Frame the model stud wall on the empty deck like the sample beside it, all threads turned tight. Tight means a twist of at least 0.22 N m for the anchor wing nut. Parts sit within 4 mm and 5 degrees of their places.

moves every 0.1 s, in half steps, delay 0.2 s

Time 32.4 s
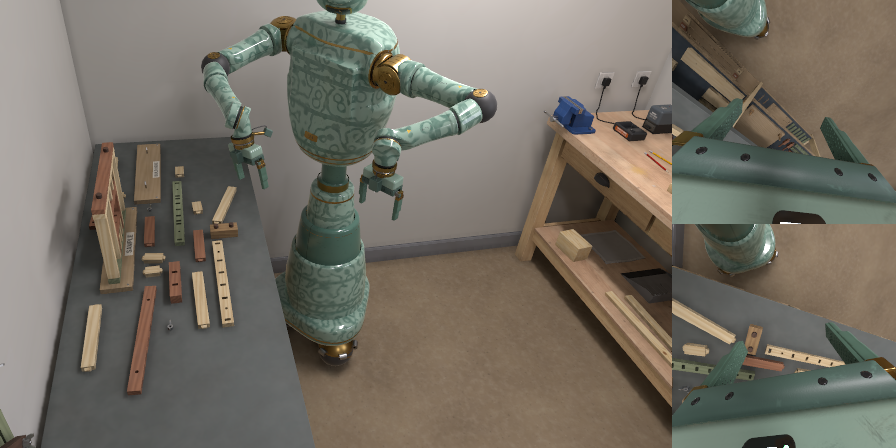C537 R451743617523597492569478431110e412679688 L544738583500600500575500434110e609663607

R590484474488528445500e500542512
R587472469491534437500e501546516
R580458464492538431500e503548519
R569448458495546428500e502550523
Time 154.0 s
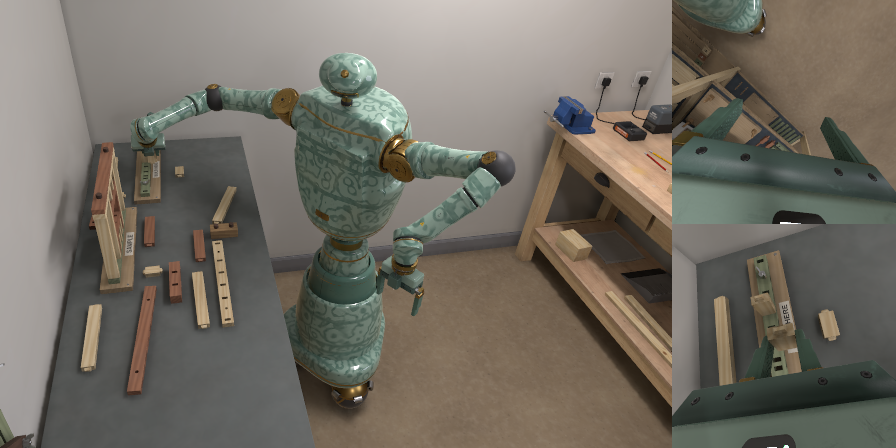C537 R343771702485576563597501523031e404719718 L558779529500600500575500434110e610678547

R481530517512498502500
R495526505
R500518500
R500512500
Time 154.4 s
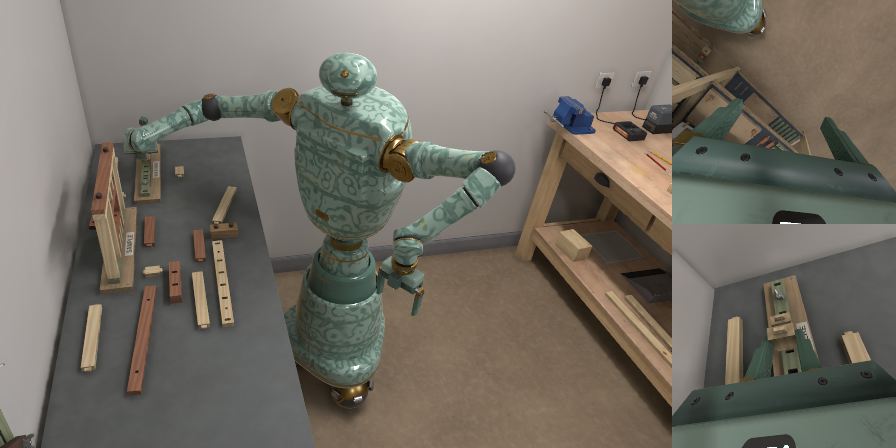C537 R335775709482565574597501523031e402726711 L558779529500600500575500434110e610678547

hold
hold
R502502500
hold
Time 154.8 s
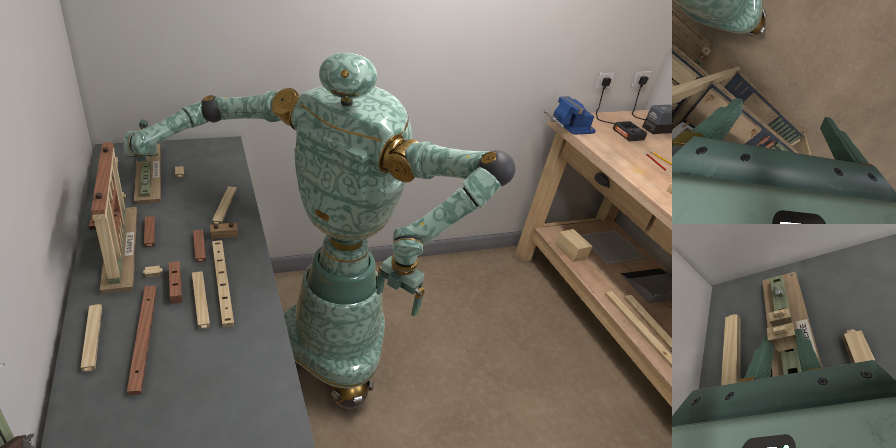C537 R335778709482565574597500523031e402727711 L558779529500600500575500434110e610678547

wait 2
R500502498
R498506498498500502500
R498510498
R500512500498500500500
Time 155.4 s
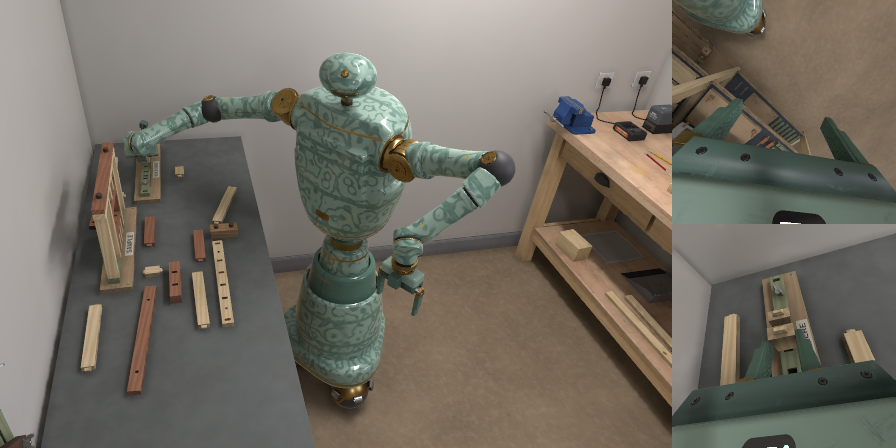C537 R335778709482565574597500523031e402727710 L558779529500600500575500434110e610678547

R500514500
R500514500
R500514500
R500512500
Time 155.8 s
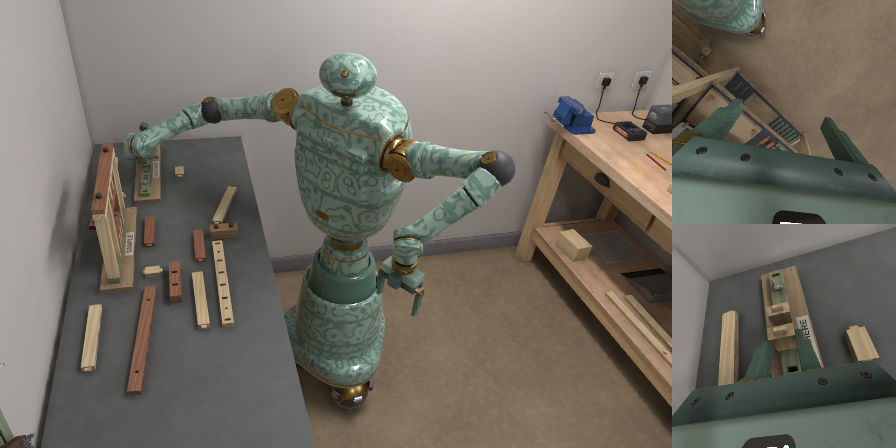C537 R335781708482566573597501523031e402728710 L558779529500600500575500434110e610678547

R500510500
hold
hold
R500500500500500500500
